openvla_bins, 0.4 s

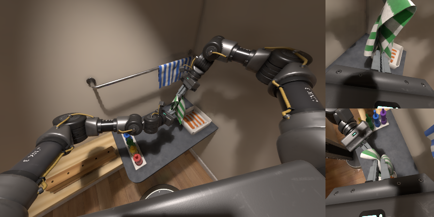R 96 -78 635, -51 70 50, -38 -70 61, 8. L 64 22 682, 58 -25 78, 77 49 -41, 2. Base. Head -11 49. Camera 772, 0 -66 -75

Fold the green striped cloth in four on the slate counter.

123 125 123 128 127 127 10 121 122 118 121 122 140 1 128 128 128 128 128
